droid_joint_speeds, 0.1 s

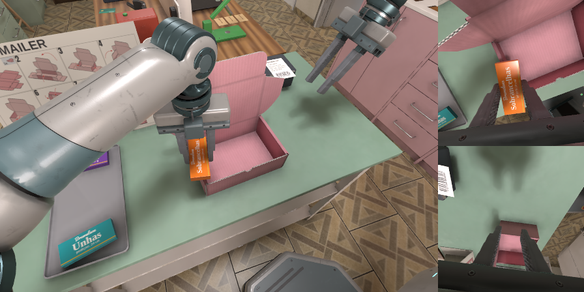R joints 117 60 -103 112 -60 70 -29, 548 -236 180, 9 46 -88, -98 20 1, 40. L joints 102 34 -87 108 102 -96 49, 554 134 130, 0 0 -100, -45 -89 0, 43. Torso joints 536. Base. Camera 305 245 552, 48 -32 -82, -56 -83 0

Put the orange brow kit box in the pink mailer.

[0.01, 0.00, 0.00, 0.00, 0.01, 0.01, 0.00, 0.69, 0.00, -0.50, -0.09, -0.36, 0.02, 0.11, 0.63, 0.73, -0.006, 0.000, 0.000, 0.00]
